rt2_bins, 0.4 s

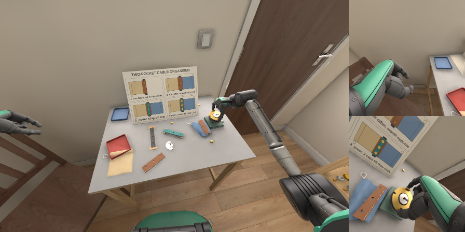R 598 -281 80, 2 0 -100, 99 14 3, 43, tips 16 8 125, 16 86 125, 7 45 63, -10 42 56, -22 41 51. L 438 486 200, 25 -37 -89, -86 -50 -3, 11, tips 15 -28 125, 15 -65 126, 7 -44 74, -10 -40 66, -21 -39 59. Base. Camera 137 -5 544, 70 -5 -71, -6 -100 1

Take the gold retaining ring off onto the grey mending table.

0 128 128 132 128 128 128 182 128 128 128 128 128 128 128 128 128 128 128 128 128 128 128 128 128 128 128 128 128 225 128 128 128 128 128 128 128 128 128 128 128 128 128 128 128 128 128 128
